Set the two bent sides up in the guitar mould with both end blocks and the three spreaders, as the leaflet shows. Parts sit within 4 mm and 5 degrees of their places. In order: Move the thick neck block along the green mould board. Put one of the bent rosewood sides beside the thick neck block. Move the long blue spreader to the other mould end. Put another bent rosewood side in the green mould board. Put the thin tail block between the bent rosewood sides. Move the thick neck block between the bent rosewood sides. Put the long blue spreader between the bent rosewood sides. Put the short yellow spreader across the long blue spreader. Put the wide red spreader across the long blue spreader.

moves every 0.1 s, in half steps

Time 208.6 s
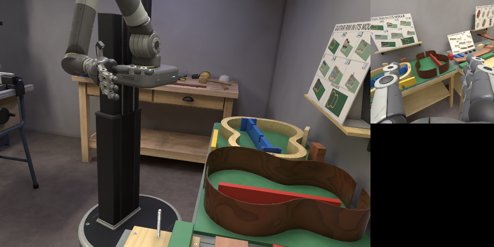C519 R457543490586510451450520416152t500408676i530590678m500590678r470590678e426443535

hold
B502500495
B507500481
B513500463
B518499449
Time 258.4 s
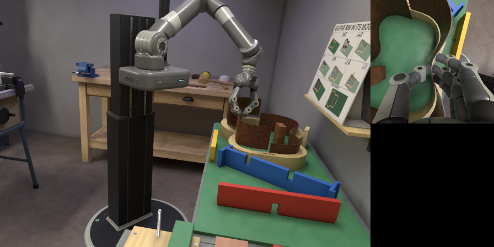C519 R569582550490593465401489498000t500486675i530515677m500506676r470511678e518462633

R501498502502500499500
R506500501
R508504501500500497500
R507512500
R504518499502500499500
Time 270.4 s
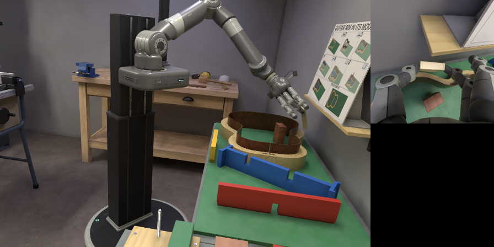C519 R636575560569559458457487411055t500458676i530594676m500537678r470594676e527467629

R461482525496472495500e479440458
R466494525494468499500e487450452
R469502528495464504500e495456446
R473508528495464506500
R476512528495462506500
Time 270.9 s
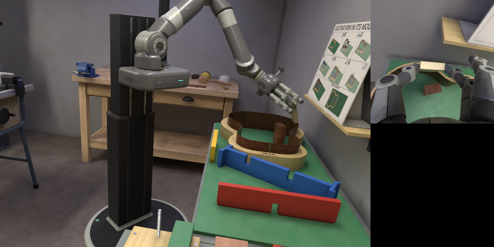C519 R628573567579557476482484403055t500458676i530594676m500537678r470594676e524454617

R478516527495462506500
R479518526495462506500
R482518526494462509500
R482518526494464509500e511494462
R482520523493464508500e513500468
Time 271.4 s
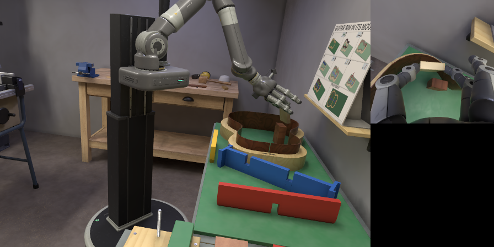C519 R621577577579561503521477405055t500458676i530594676m500537678r470594676e526450605

R482522523493462508500e516502468
R482520523496462508500e514502469
R484520525496462508500
R484520525493462508500
R485520524493464508500
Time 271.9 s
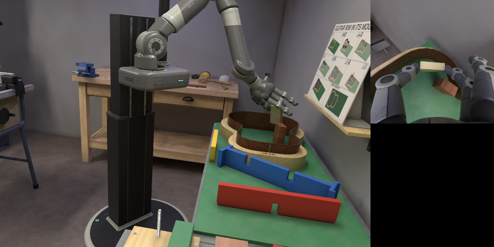C519 R617583584571566524551474418055t500458676i530594676m500537678r470594676e530451598

R485520524493464508500
R485520526495462506500e517514492
R485520526495462506500
R485520526495464506500
R485520526493464508500
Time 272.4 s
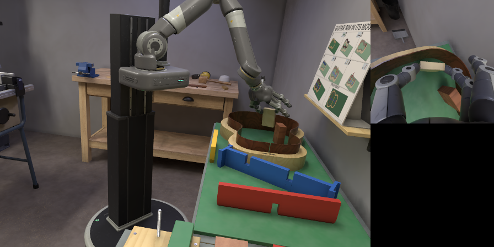C519 R612588591555572542578474443055t500458676i530594676m500537678r470594676e534455595

R485518526493464508500
R486520528495464506500e516522508
R488518527496466505500e517524512
R489516526496470505500
R492512519497478502500
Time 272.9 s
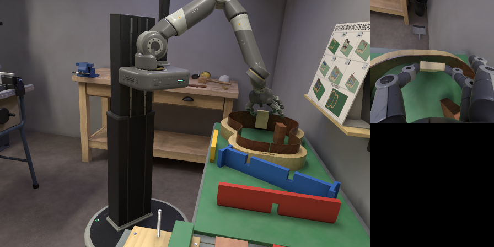C519 R607594600533578553594477476055t500458676i530594676m500537678r470594676e538460597

R496506511498486501500
R496502505498494501500
hold
R500500500500500500500
hold
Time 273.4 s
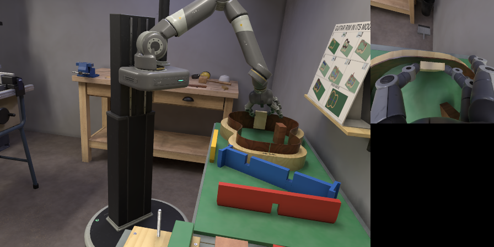C519 R607595602529579554596477482055t500458676i530594676m500537678r470594676e539461598

hold
hold
R499506506503500500500
R498512511504498499500
R500514513503498500500
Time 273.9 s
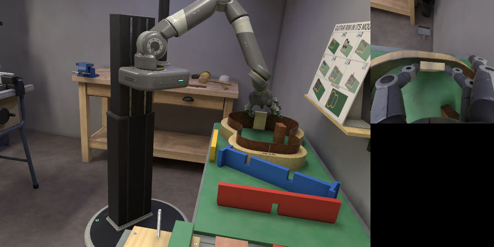C519 R607597603529578556596477482055t500458676i530594676m500537678r470594676e540462597

R500510513503500500500
R500506510503500500500
R499504506
hold
hold
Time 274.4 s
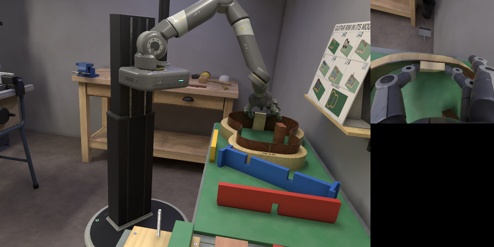C519 R607599605528577557596478482055t500458676i530594676m500537678r470594676e541464597

hold
Rt500508499m500488498
R500502503t500499500m500499500
Rt500498500m500501500
R500498503t500497500m500502500
R501496502t500496500m500503500
R500492500t500492500i500509496m500508500r500509496
R498486497t500492500i500517491r500519490
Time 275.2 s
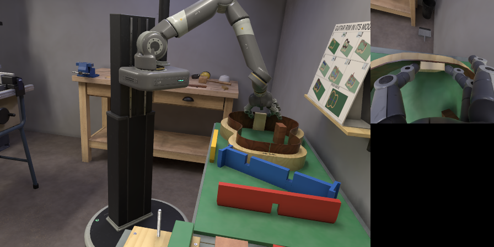C519 R607598605528577557596478483064t500455676i530596676m500542678r470596676e541463597

R498480494t500492500i500517491m500505500r500520489
R498476494t500496500i500516490r500517488
R498470494t500501500i500515489r500513490
R498468494i500512491r500509492
R498470494i500508493r500507495e485484504
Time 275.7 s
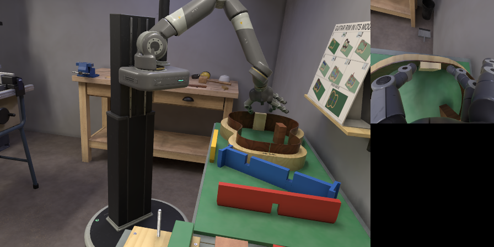C519 R606591603528577557596478482074t500449676i530621660m500547678r470621660e537458596

R499482496
Ri500503497
hold
hold
hold
hold
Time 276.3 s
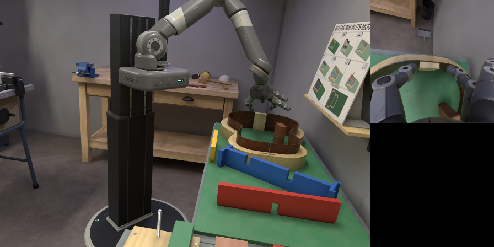C519 R606589603528577557596478482073t500450676i530622659m500547678r470624657e536457596

Re499494488
Re497488470
Re497484457
Re497484452
Re495486454
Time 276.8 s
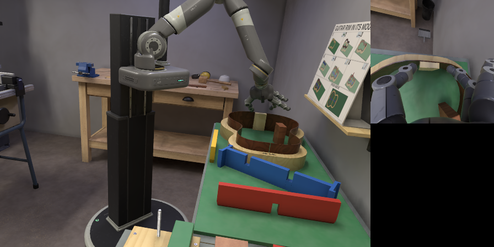C519 R606589602528577557596478482073t500450676i530622659m500547678r470624657e536454588

Re495490454
Re495490454
Re496492455
Re496494455
Re495496454
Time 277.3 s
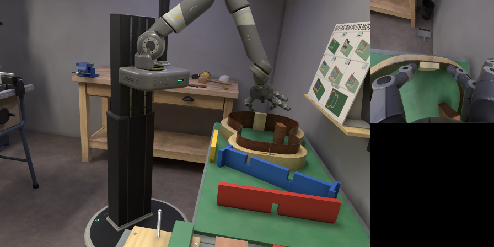C519 R606589603528577557596478482073t500450676i530622659m500547678r470624657e535452575

Re495498454
Re495498456
Re495500456
Re495502456
Re495504456
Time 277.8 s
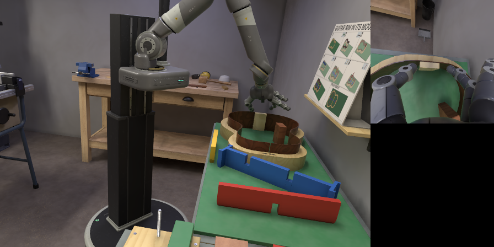C519 R606589603528577557596478482073t500450676i530622659m500547678r470624657e533452563

Re495504456
Re495506456
Re495506456
Re493508458
Re494510459
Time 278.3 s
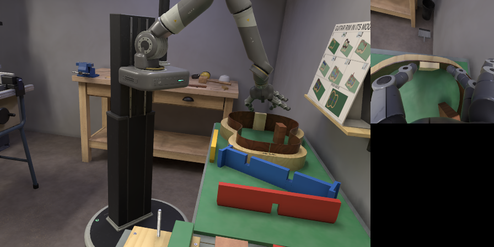C519 R606589603528577557596478482073t500450676i530622659m500547678r470624657e532454552

R491496502t500496500m500505500e491504464
R478490504500500497500e481492474
R456484508498500494500e468480477
R434476512498500491500
R424470512498502491500
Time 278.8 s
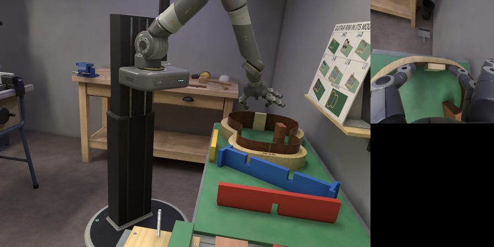C519 R597585604531577556595474483081t500447676i530622659m500551678r470624657e525450543

R425470507496510495500
R437476500493518500500
R466488491490524507500
R492496486491528512500
R504502485491530514500
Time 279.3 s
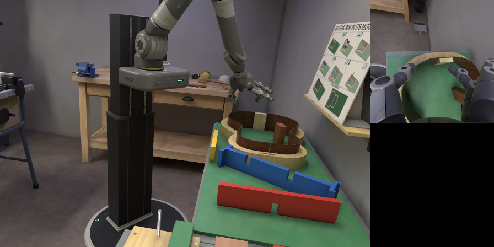C519 R585580603539580546591473469081t500447676i530622659m500551678r470624657e512442540

R507502482489532516500
R507498480491532514500
R506498481491530514500
R506498481489530516500
R507498480488532514500
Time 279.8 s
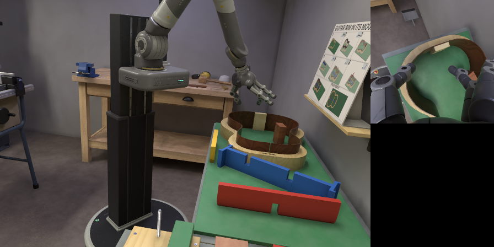C519 R587580597537590524580483443081t500447676i530622659m500551678r470624657e511440545

R508498481490532513500
R507498482490532513500
R507498480488532514500
R507500480489532516500e517506510
R508500481491532514500e520510507
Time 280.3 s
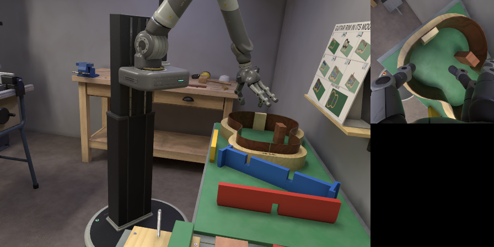C519 R588580591530595507563485424081t500447676i530622659m500551678r470624657e514440551

R510498480490530513500e522510513
R508498481488530514500
R507500480489532516500
R509500478489532516500
R509500478488532514500
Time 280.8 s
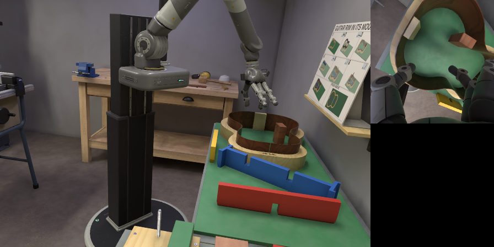C519 R590580585516598490539485409081t500447676i530622659m500551678r470624657e521443554

R508500481490530513500
R508500481490530513500
R509500478489532516500
R520502473491530514500
R542510463491526512500
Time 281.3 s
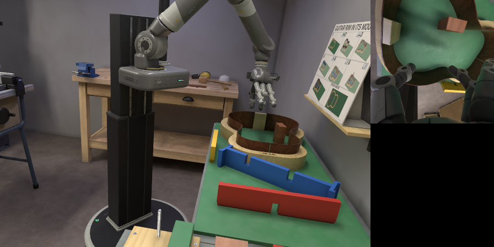C519 R593580578496598478510479403081t500447676i530622659m500551678r470624657e529449558

R565516456492518509500
R582520453496510505500e553562490
R586522455e546562485
R579520455e538556491
R565516463e530546497
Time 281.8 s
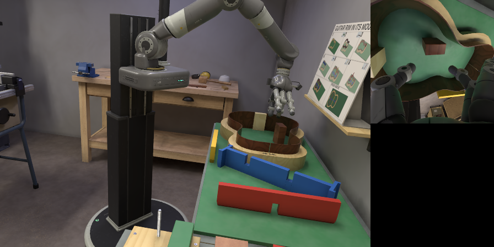C519 R614585566489596476502476403081t500447676i530622659m500551678r470624657e543465556

R548510477e522534499
R529506486
R512502493
hold
hold
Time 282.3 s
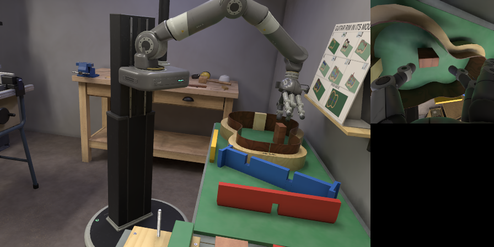C519 R621587563490596476502476403081t500447676i530622659m500551678r470624657e546471556

R500514500t500503500i500503497m500497500
R499530498i500502498m500495500
R499542498t500512499i500499500m500482498r500495504
R500544500t500502500i500503497m500497500r500500499
R500540500t500512499i500501499m500484498r500496503
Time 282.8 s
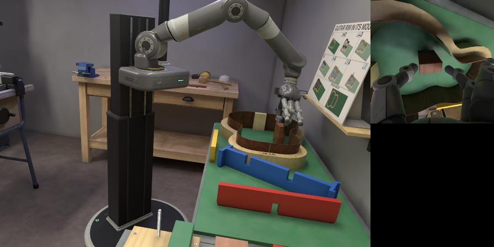C519 R621594563490596476502476403066t500452676i530619662m500542677r470622659e549475556

R500530497t500498501i500505496m500506501r500503497
R499516498t500498500i500505496
Rt500495501m500510501r500503498
Rt500497500i500504496m500505500
Ri500502498m500502500
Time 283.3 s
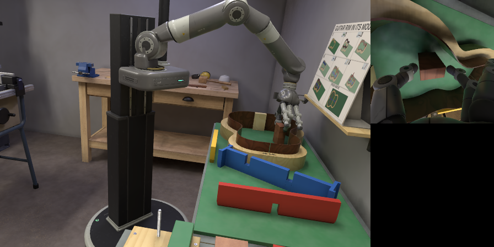C519 R621599563490596476502476403071t500452676i530623658m500547678r470625656e550477556

Rt500504500m500495500
R500500500t500510500m500489500
Rt500507499i500498501m500490499r500498502
Rt500502500i500500499m500498500r500499500
Rt500504499i500501500m500494499
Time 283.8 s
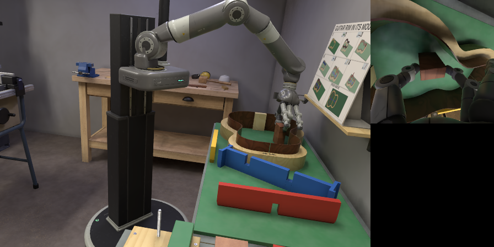C519 R621599563490596476502476403059t500457676i530623658m500540678r470624658e550477556

Rt500514497i500497503m500479495r500497503
Rt500524494m500464489r500494505
Rt500527493i500493506m500461487r500492506
Ri500492506m500464488r500491507
Rt500524494i500492506m500468490r500494505
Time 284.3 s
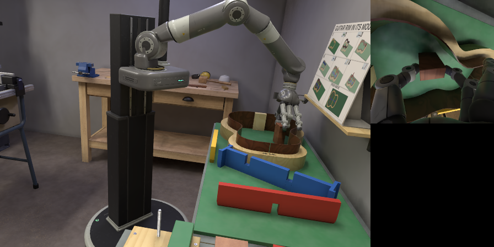C519 R621599563490597476502476403055t500458675i530618663m500536677r470612667e550477556

Rt500522495i500492506m500471491r500497502
Rt500520496i500492505m500473493
Rt500519496i500492505m500474493r500499501
R500498500t500518496i500492505m500476493r500497502
R500490500i500492505m500476494r500496502
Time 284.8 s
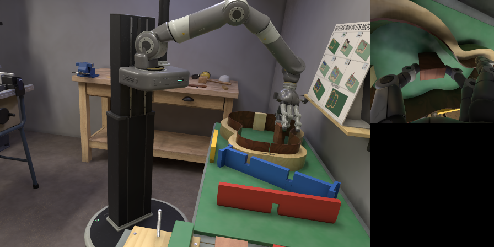C519 R621599563490597476502476403055t500458676i530606670m500537678r470608670e550477556

R500482500t500517497i500492505r500498501
R500476500i500493503m500477494r500498501
R499476498r500496502
R499484498
Ri500498501
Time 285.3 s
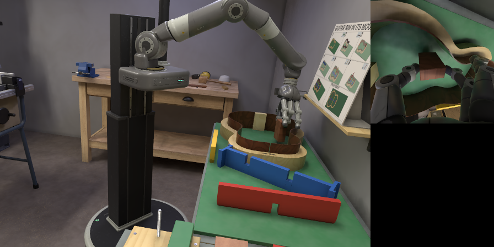C519 R622594562490597476502476403055t500458676i530596675m500537678r470602673e548474556

Ri500498501m500478494r500496502
hold
hold
Rr500497501
R498500497500496500500
R493500490500490500500
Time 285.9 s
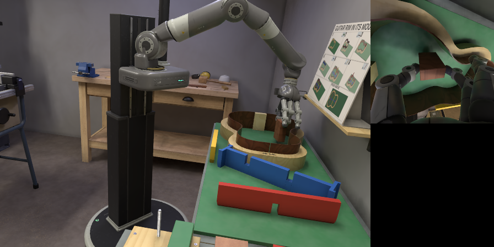C519 R621594562491596475505476403055t500458676i530595676m500537678r470597676e548474556

R487498482500482500500t500516497r500498501
R480498473500474500500e481480474
R473500468500468500500e476476468
R472498463500466500500
R471498462501464502500
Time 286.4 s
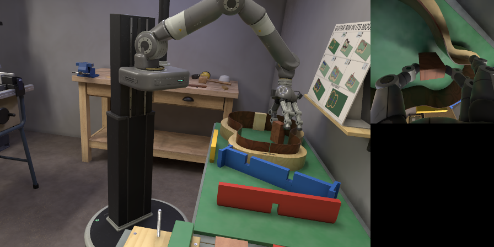C519 R615594554498596474531476408055t500458676i530595676m500537678r470595676e543468550

R471498462501464502500
R471500462501464502500
R471500462500464500500
R471498462500464500500
R470498460501464502500
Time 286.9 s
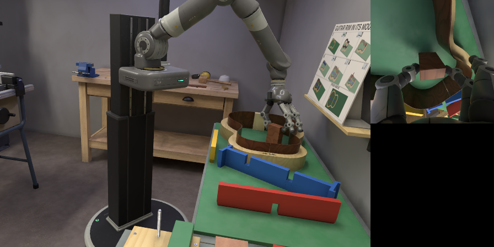C519 R608594543506597475562476425055t500458676i530595676m500537678r470595676e534461542

R471498459501464502500
R471500459501464502500e465484464
R473500460500464500500e464486462
R473500460500464500500
R470498460501464502500
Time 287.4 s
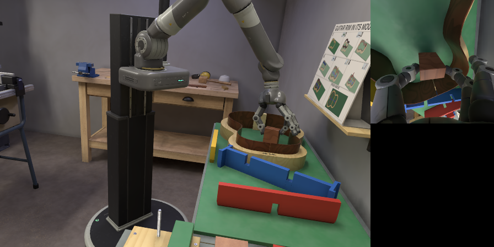C519 R600594532514597479584477451055t500458676i530595676m500537678r470595676e525457532

R473498460501464502500
R473500458501464502500
R469502453501464502500
R471502442502470499500
R474504429502478499500
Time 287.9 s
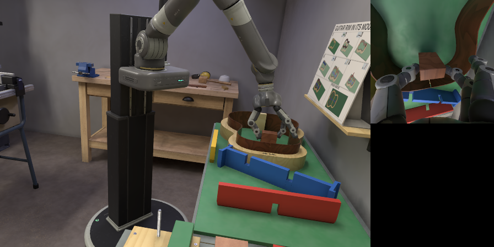C519 R593595518520597485596478480055t500458676i530595676m500537678r470595676e514455522

R481506432500488500500
R489506448
R494502472
R497500490
hold
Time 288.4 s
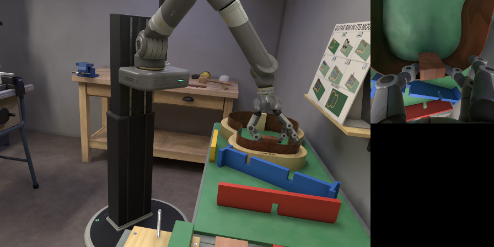C519 R590596509520597486596478484055t500458676i530595676m500537678r470595676e509457516

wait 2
R500498500
hold
R500504497
R500512493498498501500
R498514491
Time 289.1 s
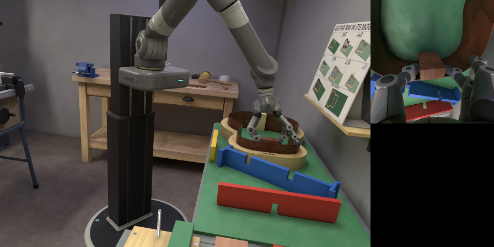C519 R590598507519597485596478484055t500458676i530595676m500537678r470595676e510457516

R500512493e503510490
R500508493e501508492
R498504494e500504497
R499502496e499502498
Re499502498
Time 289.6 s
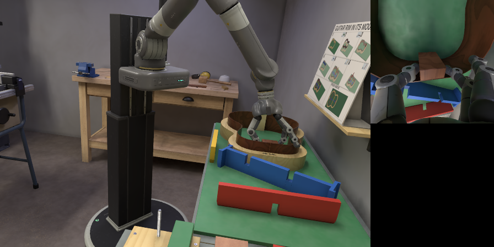C519 R591599506519597485596478484055t500458676i530595676m500537678r470595676e510459515

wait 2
R498502497t500508499m500489498
Rt500500499m500499500
Rt500498500m500501500
R499500498t500497500m500502500
R500496500t500496500m500503500
R500492503t500493500i500508496m500508500r500508496
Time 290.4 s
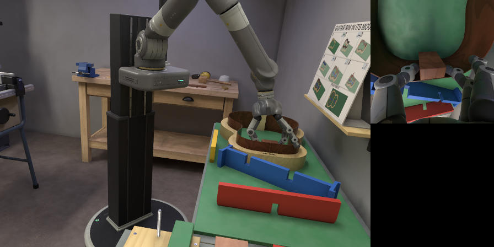C519 R590599506519597485596478484061t500455676i530595676m500540678r470595676e510459515

R499486506t500494500i500517491r500517491
R500480507t500497500i500517491r500517490
R502472506i500516490r500516489
R501466504i500514489r500512491
R501456504i500512491r500512491
